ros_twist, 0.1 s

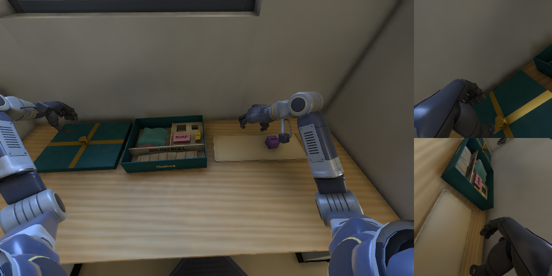R 574 -222 961, 39 -16 -91, 39 92 0, 62, tips 15 8 125, 24 85 126, 7 85 125, -10 40 66, -21 39 60. L 598 518 993, 13 0 -99, -99 1 -13, 50, tips 15 -14 124, 21 -79 125, 4 -79 125, -13 -79 122, -27 -82 109. Base. Camera 113 -3 1415, 67 -4 -74, -5 -100 0

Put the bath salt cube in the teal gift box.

right_twist: {linear: {x: -0.016, y: -0.136, z: -0.015}, angular: {x: 0.01, y: -0.01, z: 0.69}}
right_gripper: {position: 0.063}
right_thumb: {thumb_x: 0.000, thumb_y: 0.000, thumb_z: 0.000}
right_index: {index_x: 0.000, index_y: 0.000, index_z: 0.000}
right_middle: {middle_x: 0.000, middle_y: 0.000, middle_z: 0.000}
right_ring: {ring_x: 0.000, ring_y: 0.000, ring_z: 0.000}
right_little: {little_x: 0.000, little_y: 0.000, little_z: 0.000}
left_twist: {linear: {x: 0.000, y: -0.003, z: 0.001}, angular: {x: 0.00, y: 0.00, z: 0.00}}
left_gripper: {position: 0.050}
left_thumb: {thumb_x: 0.000, thumb_y: 0.000, thumb_z: 0.000}
left_index: {index_x: 0.000, index_y: 0.000, index_z: 0.000}
left_middle: {middle_x: 0.000, middle_y: 0.000, middle_z: 0.000}
left_ring: {ring_x: 0.000, ring_y: 0.000, ring_z: 0.000}
left_little: {little_x: 0.000, little_y: 0.000, little_z: 0.000}
cmd_vel: {linear: {x: 0.000, y: 0.000}, angular: {z: 0.00}}
